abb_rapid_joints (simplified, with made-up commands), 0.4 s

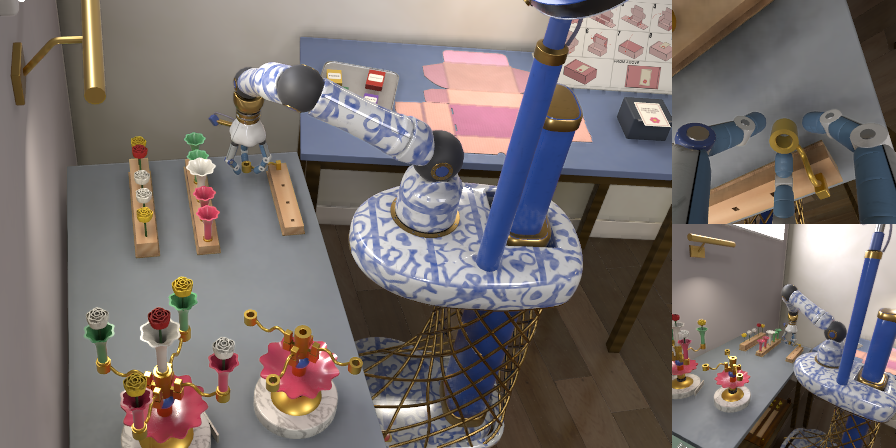R joints -3 61 -54 96 59 55 66, 470 -275 47, 0 0 -100, -77 -63 0, 39, tips 0 -27 147, 24 14 146, -24 14 147. Torso joints 581. Base. Camera 465 1489 1489, -10 -73 -68, -99 5 10
MoveAbsJ [-2.6,61.0,-54.0,96.4,58.9,55.5,66.3], v10, fine, tool0;
g_MoveTo 38.9;
Set_thumb [0.0,-27.1,146.6];
Set_index [23.9,13.8,146.2];
Set_middle [-24.0,13.8,146.7];
Set_torso [581.4];
Set_base [0.0,0.0,0.0];

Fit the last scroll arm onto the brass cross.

g_MoveTo 24.4;
Set_thumb [0.0,-18.3,146.6];
Set_index [17.4,10.5,146.3];
Set_middle [-17.2,9.4,146.7];
